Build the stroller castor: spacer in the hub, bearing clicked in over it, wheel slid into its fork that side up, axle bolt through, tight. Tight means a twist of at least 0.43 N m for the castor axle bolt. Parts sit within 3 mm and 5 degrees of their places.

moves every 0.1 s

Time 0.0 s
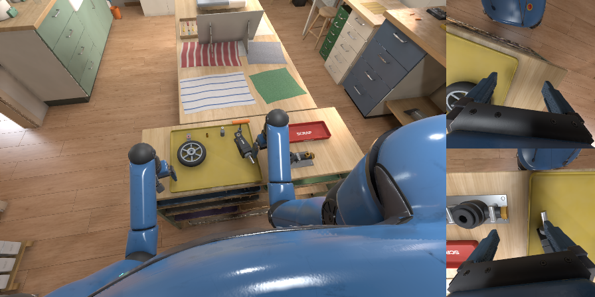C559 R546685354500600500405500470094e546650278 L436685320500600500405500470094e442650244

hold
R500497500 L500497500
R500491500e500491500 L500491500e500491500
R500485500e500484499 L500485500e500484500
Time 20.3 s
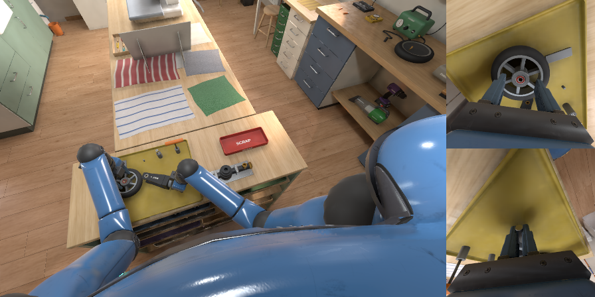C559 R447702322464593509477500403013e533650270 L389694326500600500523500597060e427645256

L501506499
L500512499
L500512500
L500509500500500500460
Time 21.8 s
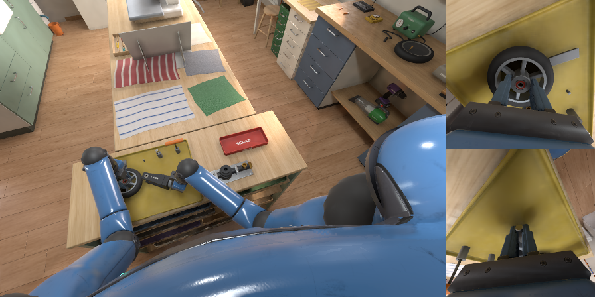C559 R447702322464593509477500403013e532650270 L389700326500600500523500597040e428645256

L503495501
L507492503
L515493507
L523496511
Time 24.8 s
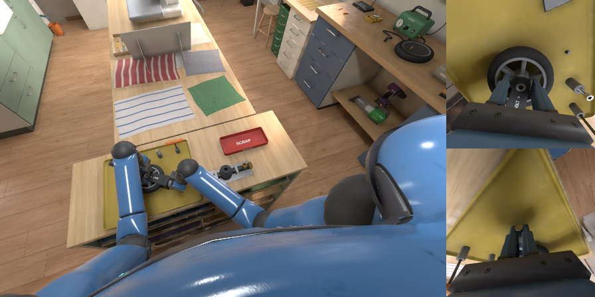C559 R447702322464593509477500403013e532650270 L414698330500600500523500597052e436647254

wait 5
L500499500500500500460
L500499500500500500460
L500499500500500500460
hold
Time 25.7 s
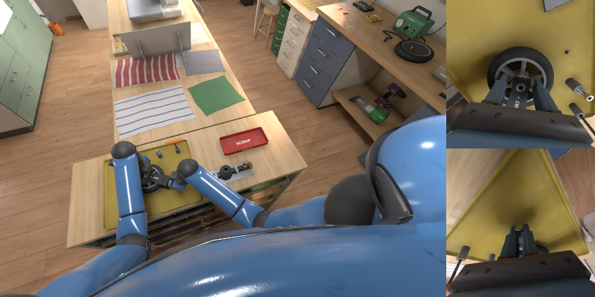C559 R447702322464593509477500403013e533650270 L414698330500600500523500597054e436647254

hold
L501499500500500500460
L500499500500500500490
L500499500500500500490
L499499500500500500514
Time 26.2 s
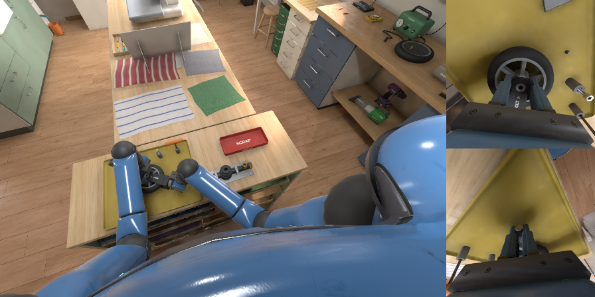C559 R447702322464593509477500403013e533650270 L414698330500600500523500597040e436647254

hold
hold
hold
hold
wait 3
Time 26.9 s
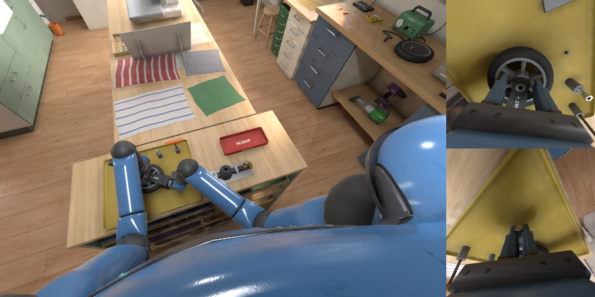C559 R447702322464593509477500403013e533650270 L414698330500600500523500597054e435647254

L500491500
L501481501500498500500
L502473506500487500500
L503471513500475500481
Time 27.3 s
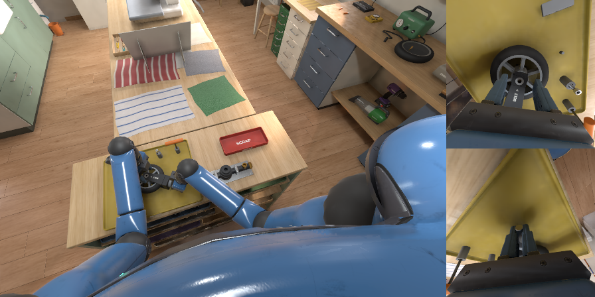C559 R447702322464593509477500403013e533650270 L414690331500600500514500599054e435646256

L504481520500464500500
L505492525500456500500
L505497527500452500500
L505498527500451500500
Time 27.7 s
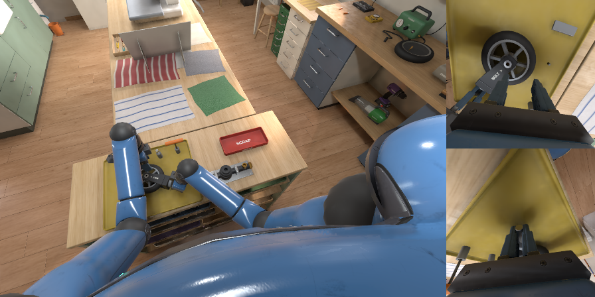C559 R447702322464593509477500403013e533650269 L416685342500600500453500588041e434642265

L505498526500451500500
L506497526501452500500
L505497525501453500500
L505498524500455499500
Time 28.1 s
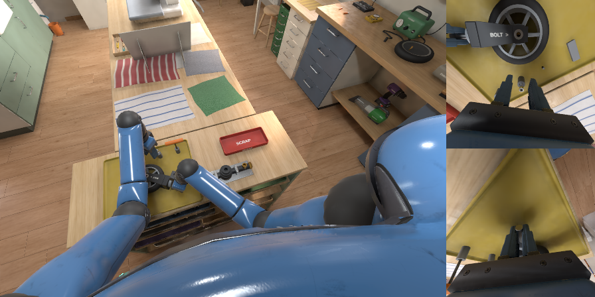C559 R447702322464593509477500403013e533650270 L418684352500600500409500542035e434637276

L504498520500463499500
L503498517501470500500
L503499511501479500500
L502499506500487500500
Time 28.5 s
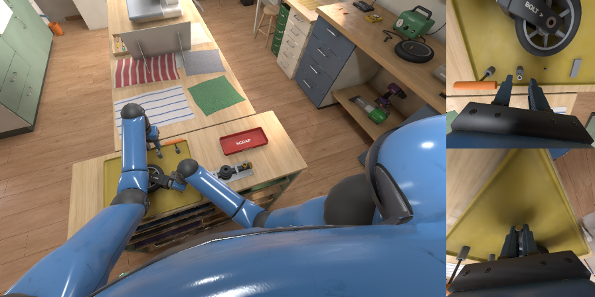C559 R447702322464593509477500403013e533650269 L420684361500600500401500487035e434632282

L500499503500493500500
hold
hold
hold
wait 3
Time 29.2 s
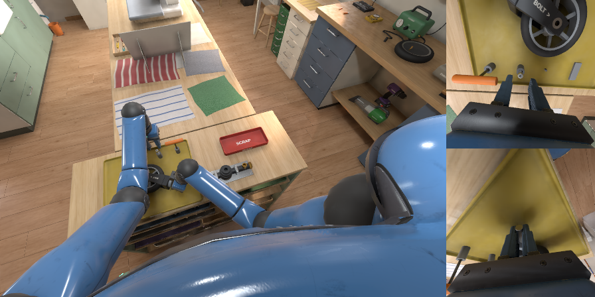C559 R447702322464593509477500403013e532650270 L420684362500600500402500481035e433632283

L500506500
L500514500
L500518500
L500518500
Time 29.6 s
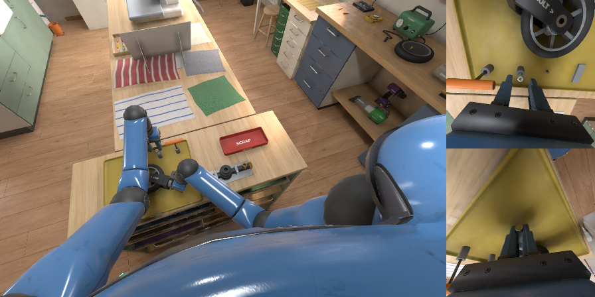C559 R447702322464593509477500403013e533650270 L420689362500600500402500481035e434632283

L500514500
L500509500500500500465
L500505500
hold
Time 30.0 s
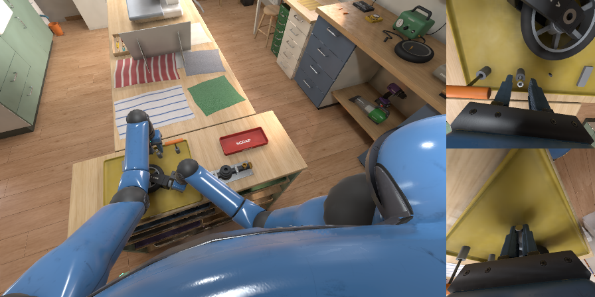C559 R447702322464593509477500403013e532650270 L420694362500600500402500481035e433631283

hold
hold
hold
hold
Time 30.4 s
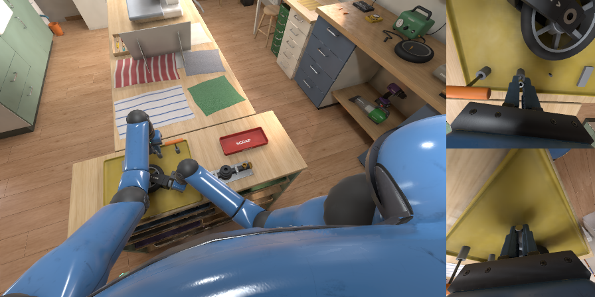C559 R447702322464593509477500403013e532650270 L420694362500600500402500481012e433632283

hold
hold
L501493500
L500485500
L500476499
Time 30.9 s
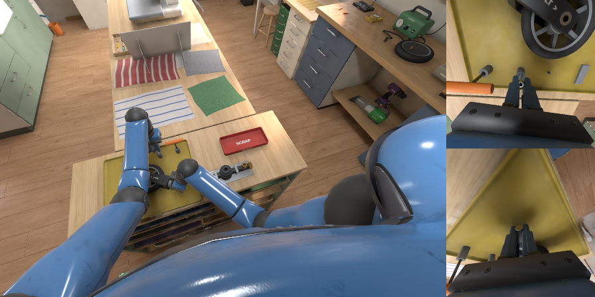C559 R447702322464593509477500403013e532650270 L420689362500600500402500481012e433632283

L500470498500497500500
L499472492500480500500
L497478484500461500500
L496488480500451500500
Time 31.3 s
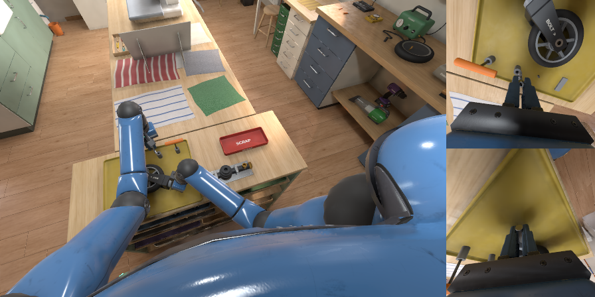C559 R447702322464593509477500403013e532650270 L420678357500600501417500444012e433634280

L495496479499448500500
L496500479499446499500
L496500479500446499500
L496500478500446500500
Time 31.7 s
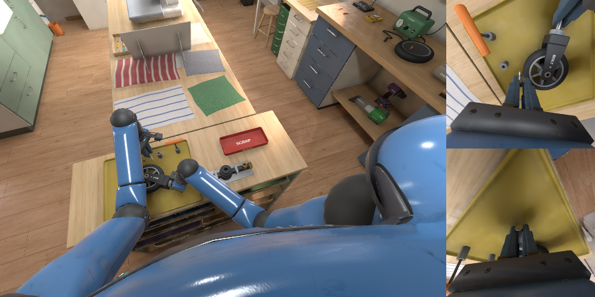C559 R447702322464593509477500403013e533650269 L418678348500600500484500401012e433638273

L496500478500446500500
L496500478500446500500
L496500478501446500500
L496500478502447500500
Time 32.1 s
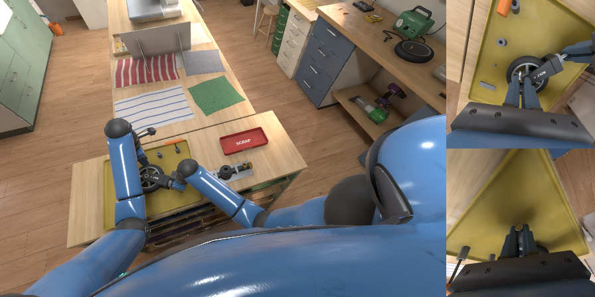C559 R447702322464593509477500403013e532650270 L416678338500600501562501422012e434643264

L497500479503449499500
L498500481503455499500
L498500485503464499500
L498500490502474499500
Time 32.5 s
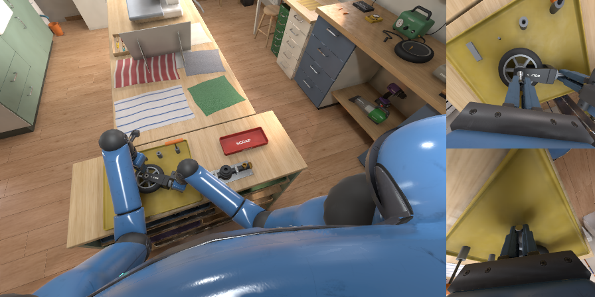C559 R447702322464593509477500403013e532650270 L415678331499600506596503473012e435647255

L499500494501484500500
L499500497500492500500
L500499499
hold
hold
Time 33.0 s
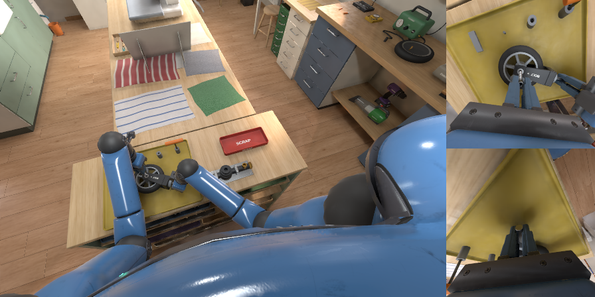C559 R447702322464593509477500403013e532650270 L414678329498600506599503484012e436647254

hold
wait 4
L499502500
L499504500498500500500
L500507501496500499500
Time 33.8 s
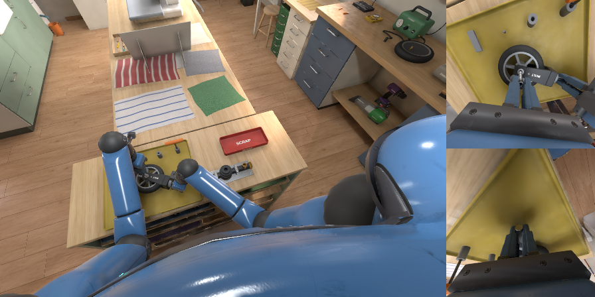C559 R447702322464593509477500403013e532650270 L414679329499600504599502484012e435647254

L500510502496500499500
L500514501497500499500
L500517500
L500519500
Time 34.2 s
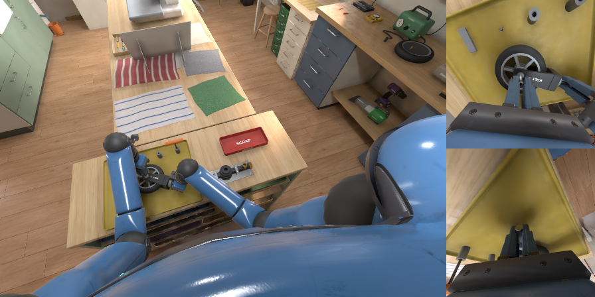C559 R447702322464593509477500403013e532650269 L414686330500600500599500484012e435646255

L500520500
L500516499
L500510499
L500505500
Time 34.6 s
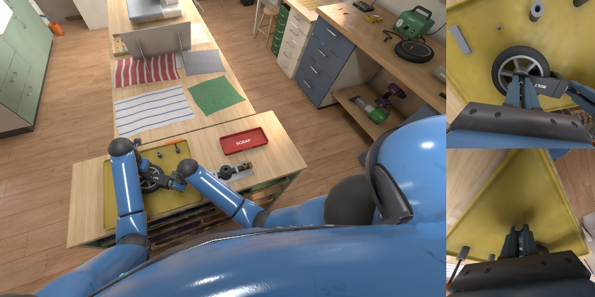C559 R447702322464593509477500403013e532650270 L414692330500600500599500484012e436647254

hold
hold
L500502500500511500500
L500502500500525500500
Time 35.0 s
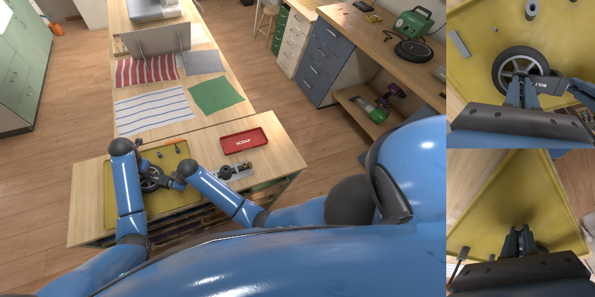C559 R447702322464593509477500403013e532650270 L414692330499600500596501472012e435647254

L500502500500539500500
L500502500499549500500
L500502500499553500500
L500502500500554500500
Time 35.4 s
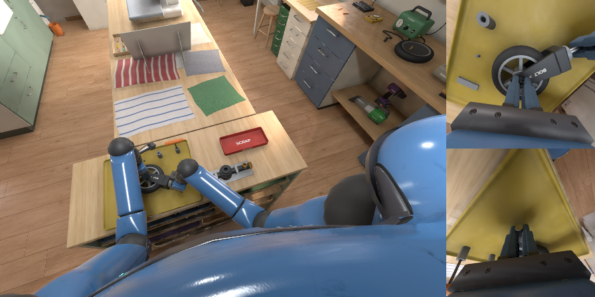C559 R447702322464593509477500403013e532650270 L414692330500600500553500415012e435647254

L500502500500555500500
R500500500501499501500 L500502500500555500500
L500502500500555500500
L500502500500555500500
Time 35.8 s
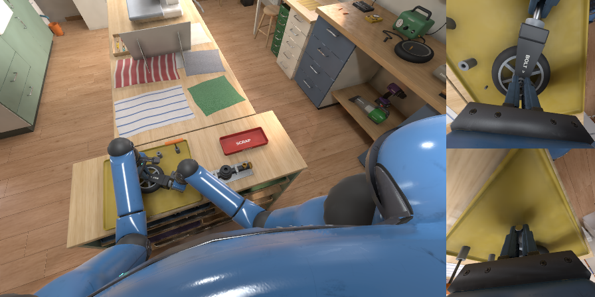C559 R447702322464593509477500403013e532650270 L414692330500600500472500404012e435647254

L500502500500555501500
L500501500500555501500
L500501500500555500500
L500501500500555500500
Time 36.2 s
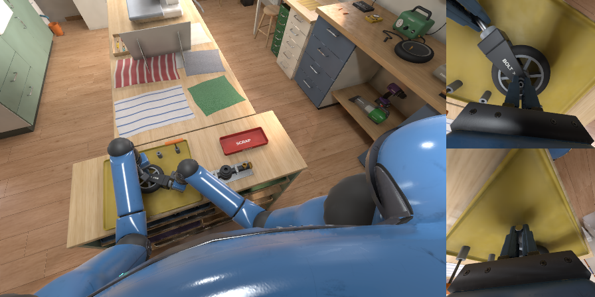C559 R447702322464593509477501403013e533650270 L414692330500600500410500456012e435647254

L500501500500555501500
L500501500500555501500
L500501500500554501500
L500501500500554501500
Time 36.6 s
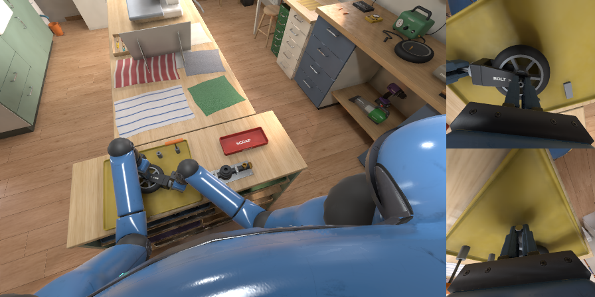C559 R447702322463593509478501403013e533650270 L414692330500600500407500537012e435647254

L500501500500555501500
L500501500500555501500
L500501500500554501500
L500501500500554500500
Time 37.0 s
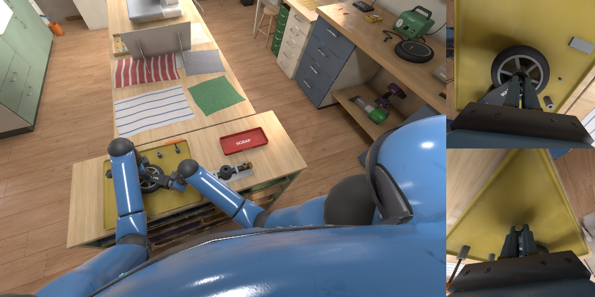C559 R447702322463593509478501403013e533650269 L414692330500600500465500594012e435647254

L500501500500554500500
L500501500500554501500
L500501500500554501500
L500501500500552500510
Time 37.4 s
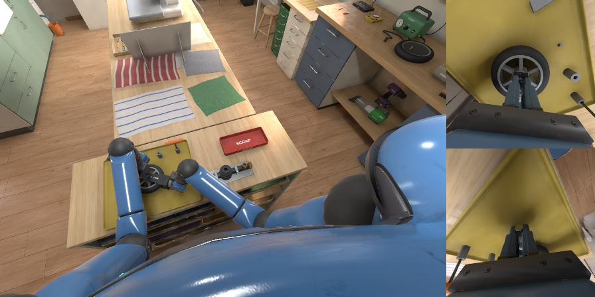C559 R447702322463593509478501403013e533650269 L414692330500600500545500589012e435647254

L500501500500543500509
L500501500500531500500
L500501500500517500500
hold
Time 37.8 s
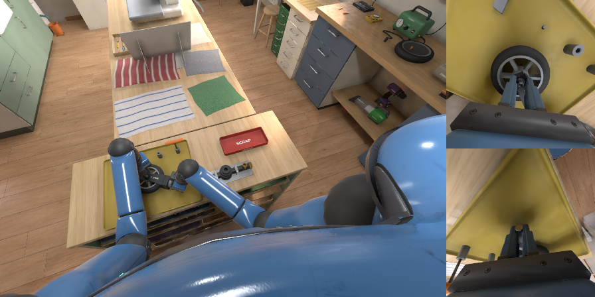C559 R447702322463592509478501403013e533650269 L414693330500600500576500565021e435647254

hold
hold
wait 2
L500500500500488500500
L500500500500475500500
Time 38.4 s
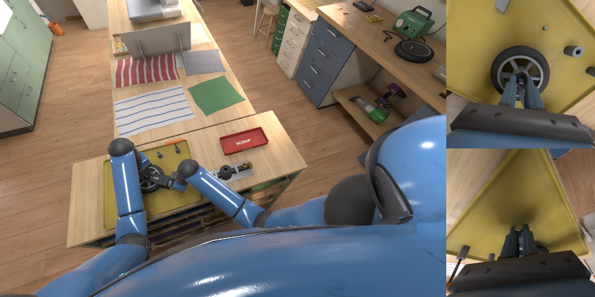C559 R447702322463593509478501403013e533650269 L414693330500600500571500571021e435647254

L500499500500462500500
L500499500500451500500
L500500500500447500500
L500500500500446500500
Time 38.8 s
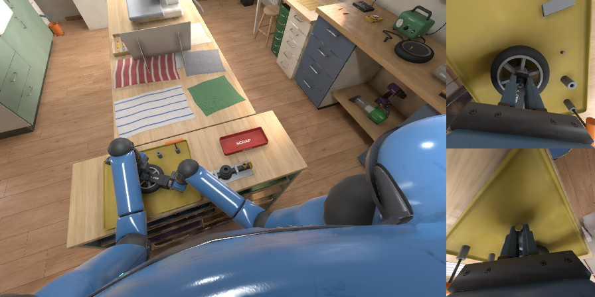C559 R447702322463593509478501403013e533650269 L414692330500600500510500600021e435647254

L500500500500446500500
L500500500500446500500
L500500500500446500500
L500499500500446500500
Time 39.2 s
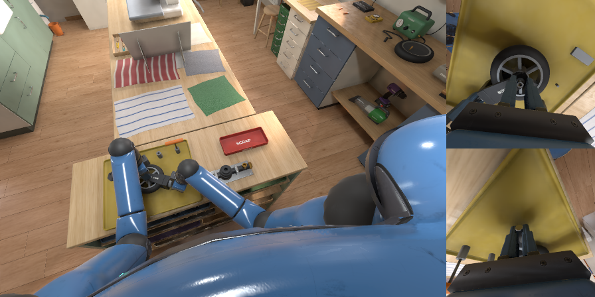C559 R447702322463593509478501403013e533650269 L414693330500600500433500574021e436647254

L500499499500446499500
L500500499500446499500
L500500500500446500500
L501500500500446500500
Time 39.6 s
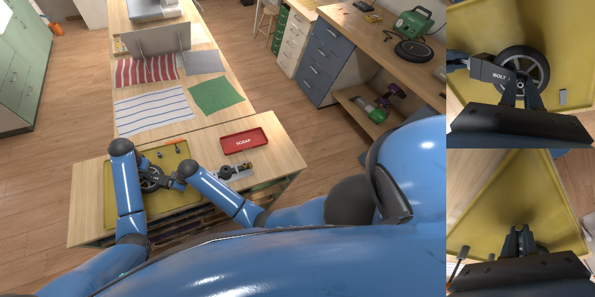C559 R447702322463593509478501403013e533650269 L414693330500600500400500501021e435647254

L501499500500445500500
L500500500500445500500
L500500500500446500500
L500500500500446500500
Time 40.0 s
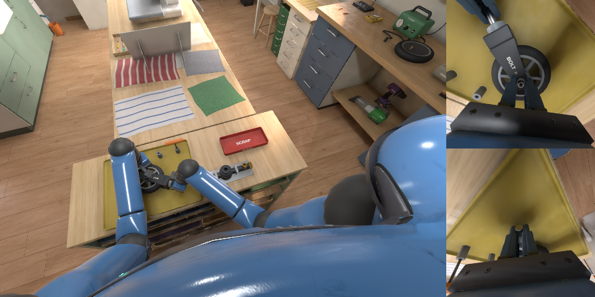C559 R447702322463593509478501403013e533650269 L414693330500600500433500426021e435647254

L500499500500446500500
L500499500501446500500
L500500500501446500500
L500500499500446499500
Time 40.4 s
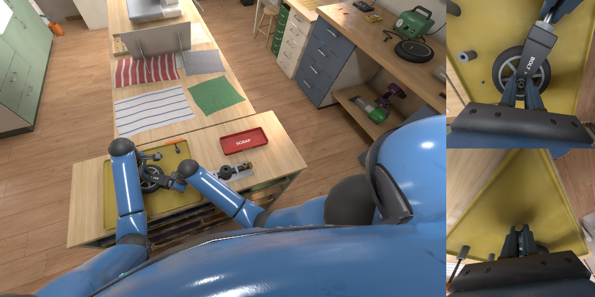C559 R447702322463593509478501402013e533650269 L414692330500600500499500400021e436647254

L500500499500446499500
L500500500500445500500
L500500500500446500500
L500499500500448500480
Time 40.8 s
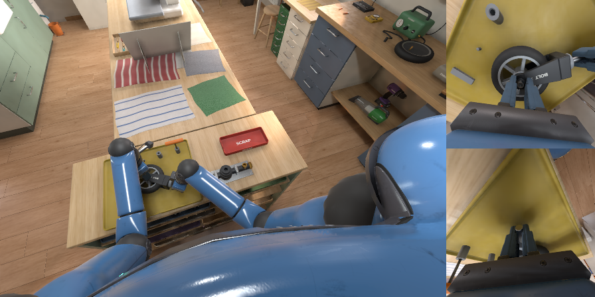C559 R447702322463593509478501403013e533650269 L414693330500600500580500440021e435647254

L500499500500457500500
L500500500500471500500
L500500500500495500500
L500500500500519500500
